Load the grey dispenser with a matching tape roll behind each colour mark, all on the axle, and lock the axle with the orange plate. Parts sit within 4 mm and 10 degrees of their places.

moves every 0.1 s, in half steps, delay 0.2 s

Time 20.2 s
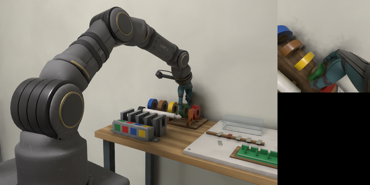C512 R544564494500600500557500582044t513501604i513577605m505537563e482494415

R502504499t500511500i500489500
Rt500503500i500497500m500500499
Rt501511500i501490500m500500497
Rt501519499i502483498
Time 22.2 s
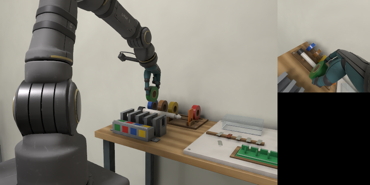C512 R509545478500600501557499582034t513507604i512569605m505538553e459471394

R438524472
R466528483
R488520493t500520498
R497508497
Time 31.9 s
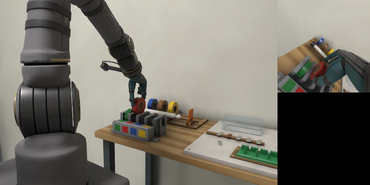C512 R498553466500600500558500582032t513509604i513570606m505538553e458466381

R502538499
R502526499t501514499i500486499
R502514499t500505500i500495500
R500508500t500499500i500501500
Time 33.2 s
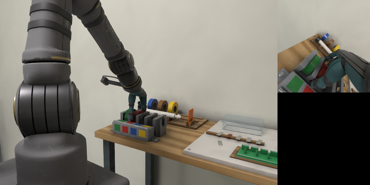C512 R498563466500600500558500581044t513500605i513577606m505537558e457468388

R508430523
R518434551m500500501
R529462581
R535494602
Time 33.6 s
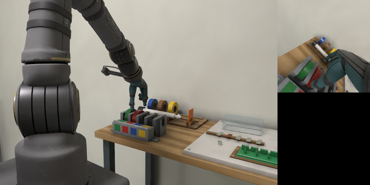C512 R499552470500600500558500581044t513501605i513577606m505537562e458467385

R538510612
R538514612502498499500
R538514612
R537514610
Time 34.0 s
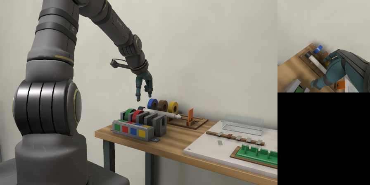C512 R506552490500600499558501582044t513501605i513577606m505537562e460475402

R537512608
R532510591
R523508566
R514506536
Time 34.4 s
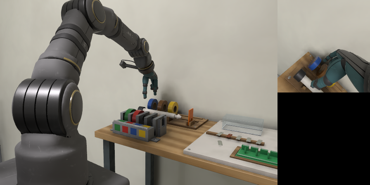C512 R512555510500600499557501582044t513501605i513577606m505537562e467490417

R506502515
hold
hold
hold
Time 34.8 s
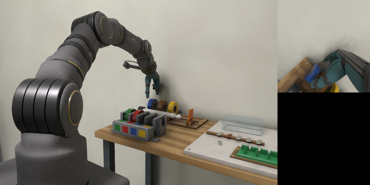C512 R513555515500600500557500582044t513501605i513577606m505537562e469495421

R504506501
R505516503
R505534503
R504544501
R504542501
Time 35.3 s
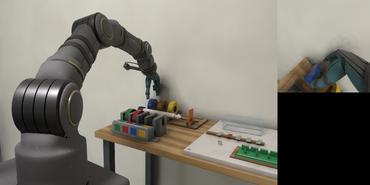C512 R514557515500600500557500582044t513501605i513577606m505537562e469496421

R502530499t500502500i499499500
R502518499t500508500i499493500
Rt500511500i500489500
R502502499t500511500i500490500
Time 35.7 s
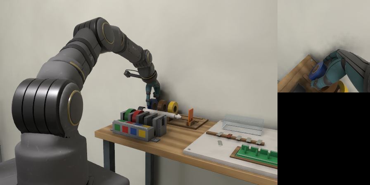C512 R514565515500600500557500582043t513502605i513577606m505537562e469498423

Rt500499500i500502500
Rt501506500i501495500m500500499
Rt501514499i501487499m500500497
Rt501519498i501482498
R502496499i501483498m500500497
R502484499t501521497i502481497m500500497
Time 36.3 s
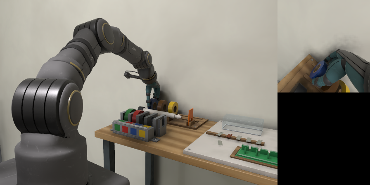C512 R514565515500600500557500582035t513506605i513570606m505537561e469499423

R502464499
R501432496i502480497m500500497
R498406486
R494406458e479440462
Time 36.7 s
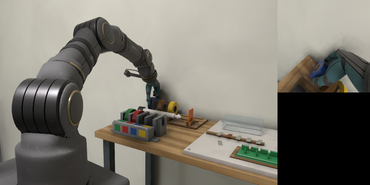C512 R514561515500600500557500582033t513508604i513570606m505537557e469497422

R489426424m500500498
R483458397
R482482383498500501500
R482496376m500501499
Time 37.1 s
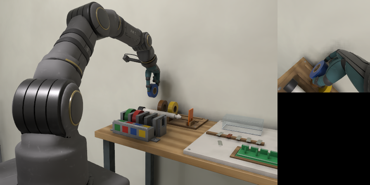C512 R513546506500600501557499582033t513508604i513570606m505537554e465483412

R481500374
R479502375
R480504377
R483510388
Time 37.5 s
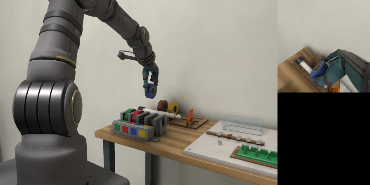C512 R509545484500600501557499582034t513508604i513570606m505538553e461470393

R486516404
R490524434
R494526462
R500520485
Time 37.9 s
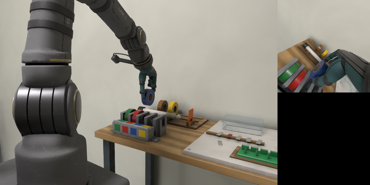C512 R506547464500600501557499582034t513508604i513570606m505538553e460466377

R501510496
hold
hold
hold
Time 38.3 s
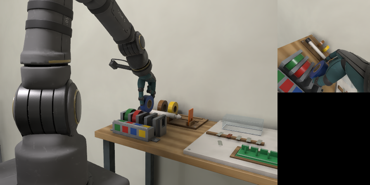C512 R506550461500600500557500582034t513508604i513570606m505538553e461466377

R502504499
R499514498
R499528498
R499540498
R502548499
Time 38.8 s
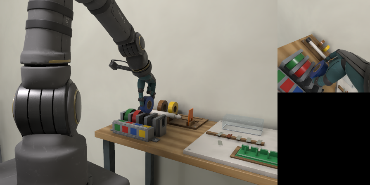C512 R505552461500600500557500582034t513508604i513570606m505538553e460466378

R502552499
R502544499
R502532499t501515499i501485499
R502518499t500505500i500495500
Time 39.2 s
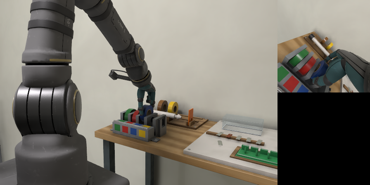C512 R505559460500600500557500582034t513508604i513570606m505538553e461467382

R500508500t500499500i500501500
Rt500499500i500501500
R502500499t500499500i500502500
Rt500498500i500502500
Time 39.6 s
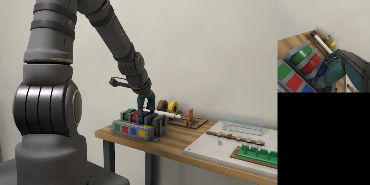C512 R505564461500600500557500582036t513506605i513572606m505538553e461468386

Rt500494500i500505500m500500501
Rt500495500m500499505
R502498499t500497500m500498506
R502486499m500499506
R502468501m500500505
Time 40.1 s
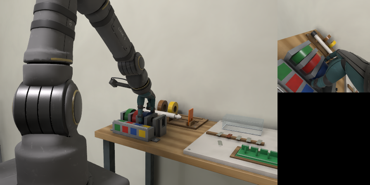C512 R505564461500600500557500582044t513501605i513577606m505537556e461468385

R507442509
R516426520
R536440548
R554470574
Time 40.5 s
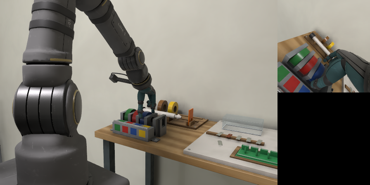C512 R506559461500600500557500582044t513500605i513578606m505536562e461467383

R565498592
R568510595
R568514595
R568514593
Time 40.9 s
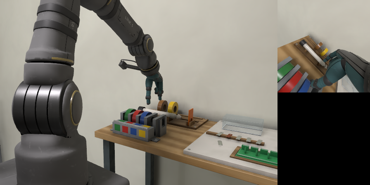C512 R514551473500600499557501582044t513500605i513578606m505536562e463470391

R565514592
R561512585
R548510568
R535506544
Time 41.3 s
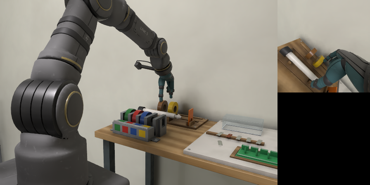C512 R526554490500600499557501582044t513501605i513578606m505536562e471481407

R519504522
hold
R501498502
hold
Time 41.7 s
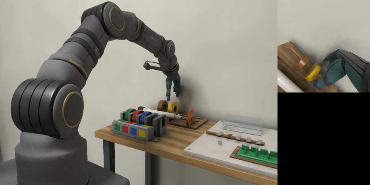C512 R533555500500600499557501582044t513501605i513578606m505536562e477491415

hold
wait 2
R502508499
R504518501
R505534503
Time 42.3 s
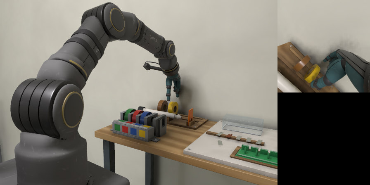C512 R533555501500600500557500582044t513501605i513578606m505536562e477491415

R505544503
R502542501
R502532499t500502500i500499500
R502518499t500508500i500493500
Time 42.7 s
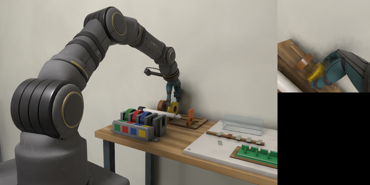C512 R534562501500600500557500582044t513501605i513578606m505536562e478493416

R502508499t500511500i500489500
Rt500511500i500490500
Rt500501500i501500500
Rt501508500i501493500m500500499
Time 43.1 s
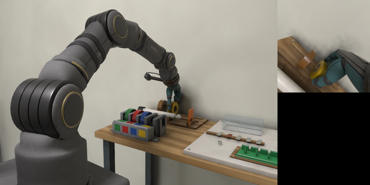C512 R534565501500600500557500582035t513506605i512571606m505536562e478494417

Rt501516499i501485499m500500497
Rt501519498i501483498
R500498500t501521497i501481497m500500497
R500486500m500500497
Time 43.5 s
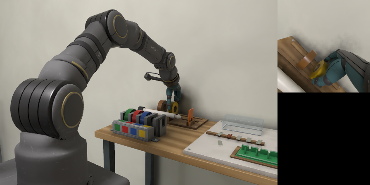C512 R534565501500600500557500582034t513507605i513570606m505537560e478494417

R500468500
R501436498m500500497
R498412492
R487408468
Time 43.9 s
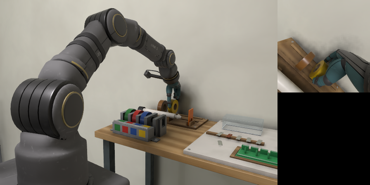C512 R534562501500600500557500582033t513508604i512570606m505537557e478494417

R474422443m500500498
R462450415
R454478401
R449496394i502480497m500501499
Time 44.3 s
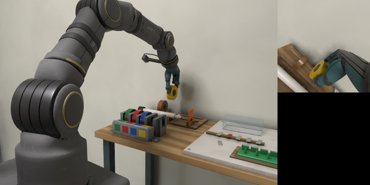C512 R531546495500600500557500582033t513508604i512570605m505537554e475485410

R449502392
R449502392
R451502393
R457508404
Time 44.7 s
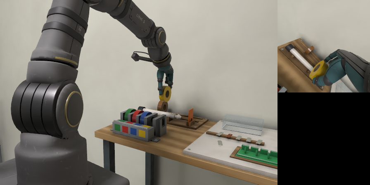C512 R521545475501600501557499582034t513508604i512570605m505538553e467472394

R463516421
R475524447
R486528471
R495520489
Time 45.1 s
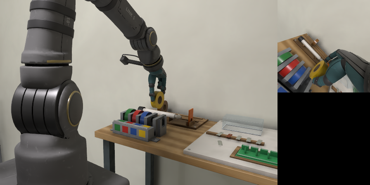C512 R514547458500600501557499582034t513508604i512570605m505538553e462466378

hold
hold
R502500499
hold
